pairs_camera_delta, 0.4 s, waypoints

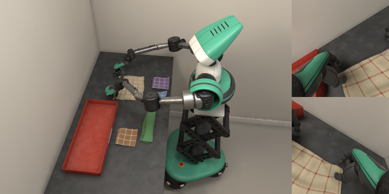R -211 -161 2000, 2 80 60, -99 -6 11, 21, tips 15 22 125, 15 72 126, 6 44 74, -10 41 66, -22 39 60. L -244 -12 1861, 6 55 83, 99 6 -11, 24, tips 15 -20 124, 15 -74 125, 6 -44 74, -10 -40 66, -22 -39 60. Base. Camera 2229, 0 -68 -74

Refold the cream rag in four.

R: position x=-5 y=-15 z=-15 rotation rx=+0.0 ry=-0.8 rz=+0.7 grip=+9 thumb thumb_x=+0 thumb_y=-7 thumb_z=+0 index index_x=+0 index_y=+6 index_z=+0 middle middle_x=+0 middle_y=+0 middle_z=+0 ring ring_x=+0 ring_y=+0 ring_z=+0 little little_x=+0 little_y=+0 little_z=-1 | L: position x=-6 y=-15 z=-15 rotation rx=+0.1 ry=-0.8 rz=+0.8 grip=+7 thumb thumb_x=+0 thumb_y=+5 thumb_z=+0 index index_x=+0 index_y=-5 index_z=+0 middle middle_x=+0 middle_y=+1 middle_z=+0 ring ring_x=+0 ring_y=+0 ring_z=+0 little little_x=+0 little_y=+0 little_z=-1 | base forward=+0 left=+0 turn_left=+0.0
